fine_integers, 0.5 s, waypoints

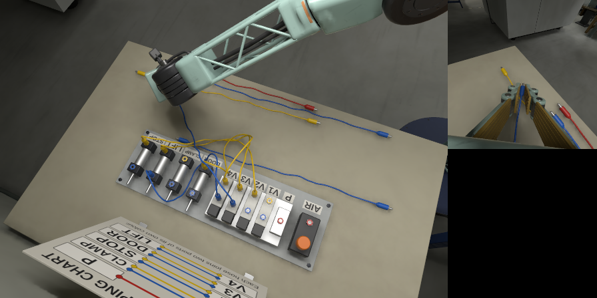R 1130 386 31, 54 -40 -74, -61 -79 -1, 12. Camera 647 814 839, 22 -31 -92, -90 -42 -8
112988,38597,3116,25921,-8808,10060,1240

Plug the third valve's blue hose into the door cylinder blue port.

109947,41925,11605,27114,-10036,7993,36
